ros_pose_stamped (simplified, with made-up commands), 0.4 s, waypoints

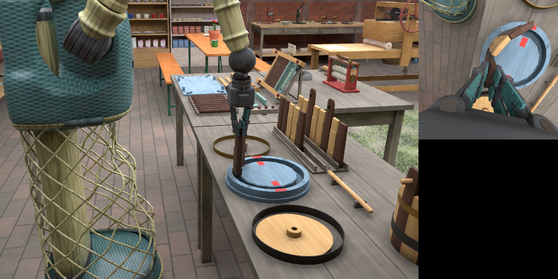R 569 -377 217, 0 0 -100, 100 7 0, 13. Base. Camera 329 -1619 666, 10 93 -36, 99 -11 1
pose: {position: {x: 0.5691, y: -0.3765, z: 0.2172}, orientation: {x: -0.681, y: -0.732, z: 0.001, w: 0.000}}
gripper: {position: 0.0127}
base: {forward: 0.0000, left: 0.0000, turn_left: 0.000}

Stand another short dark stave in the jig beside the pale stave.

pose: {position: {x: 0.5709, y: -0.3700, z: 0.2052}, orientation: {x: -0.681, y: -0.732, z: 0.001, w: 0.000}}
gripper: {position: 0.0000}
